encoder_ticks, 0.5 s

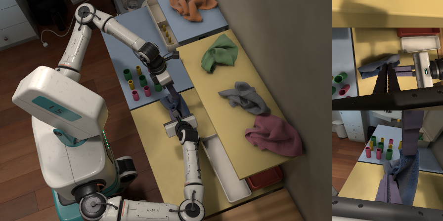R joints 80 26 -96 98 105 -33 -33, 436 121 104, -1 79 -61, 100 1 0, 4. L joints 119 50 -110 114 -76 64 -116, 464 141 206, 23 -29 -93, 1 -95 30, 4. Torso joints 301. Base. Camera 267 -600 1515, 9 46 -88, 93 -35 -9
2957,2346,958,3162,3242,1672,1677,4,3401,2616,801,3346,1187,2780,729,4,301,0,0,2048

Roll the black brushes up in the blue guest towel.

2922,2345,986,3133,3275,1661,1609,0,3403,2613,802,3345,1188,2784,730,0,301,0,0,2048
